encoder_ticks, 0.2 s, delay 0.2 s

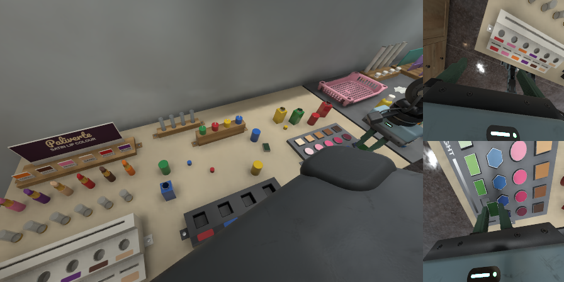R joints 108 124 -91 114 -88 76 -90, 206 -629 846, 2 0 -100, 98 -20 2, 22. L joints 26 102 20 135 -71 93 -133, 335 370 978, 0 0 -100, 0 -100 0, 110. Torso joints 357. Base. Head -32 50. Camera 196 -41 1254, 55 -34 -77, -53 -85 0
3277,3463,1013,3342,1050,2909,1028,22,2348,3203,2271,3579,1239,3101,540,110,357,0,0,2048,1683,2616

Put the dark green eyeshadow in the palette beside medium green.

3278,3491,973,3349,1041,2878,990,20,2350,3203,2272,3579,1241,3102,540,110,357,0,0,2048,1684,2617
